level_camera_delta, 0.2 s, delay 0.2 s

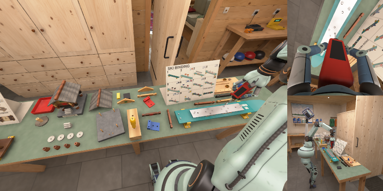R 573 456 383, -2 100 -1, -16 1 99, 33, tips 0 -27 145, 9 22 143, -21 7 145. Base. Head -9 52. Camera 678, 0 78 62, 100 0 0

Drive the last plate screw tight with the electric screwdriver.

R500499501500502500485t500540473i470461460m545483457 B500500500
